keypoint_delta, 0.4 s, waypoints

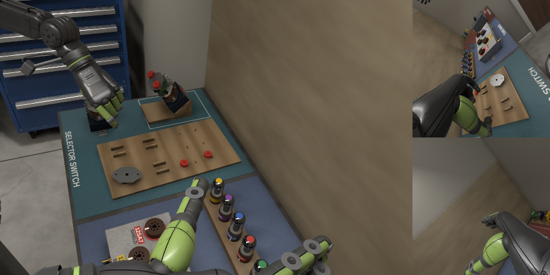R 63 247 161, 56 14 82, 83 -6 -55, 96, tips 15 -12 123, 21 106 124, 4 106 125, -13 107 122, -28 104 102. L -197 555 633, 26 96 14, -59 4 81, 40, tips 15 -9 117, 15 -84 118, 7 -43 74, -10 -40 66, -21 -39 60. Base. Camera 684, 6 69 72, 100 -9 0

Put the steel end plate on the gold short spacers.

R503501500499500500499500501 L572551440473507475421513464t499498496i500502496m499500500r500499500l500499500
